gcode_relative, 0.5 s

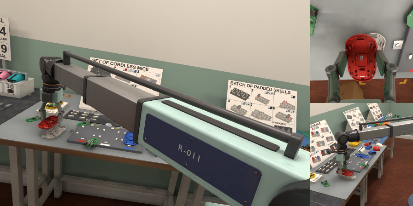R 688 -602 851, 0 0 -100, -100 -1 0, 57. Camera 290 207 1275, -2 -94 -33, -99 -3 16

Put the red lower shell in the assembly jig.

G91 G1 X-113.3 Y-13.8 Z-1.3 A0.0 B0.0 C0.0 S46.0
